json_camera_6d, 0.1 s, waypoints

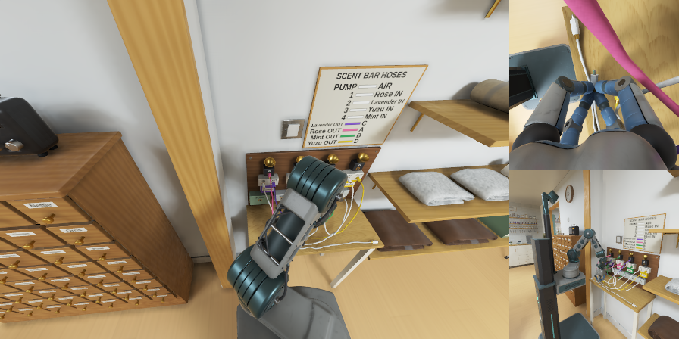R 137 337 786, -29 70 65, 73 -28 63, 6, tips 0 -14 157, 16 0 157, 0 11 159, -10 0 159. Base. Camera 810, 0 -75 -66
{"arm": {"position": [0.137, 0.337, 0.786], "rotation": [-0.621, -0.655, 0.431, 0.728, -0.280, 0.626], "gripper": 0.006, "thumb": [0.000, -0.014, 0.157], "index": [0.016, 0.000, 0.157], "middle": [0.000, 0.011, 0.159], "ring": [-0.010, 0.000, 0.159]}, "base": [0.000, 0.000, 0.000]}

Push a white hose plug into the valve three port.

{"arm": {"position": [0.139, 0.341, 0.777], "rotation": [-0.612, -0.667, 0.425, 0.727, -0.262, 0.635], "gripper": 0.000, "thumb": [0.000, 0.001, 0.148], "index": [-0.007, 0.000, 0.143], "middle": [0.000, -0.018, 0.140], "ring": [0.018, 0.000, 0.140]}, "base": [0.000, 0.000, -0.001]}
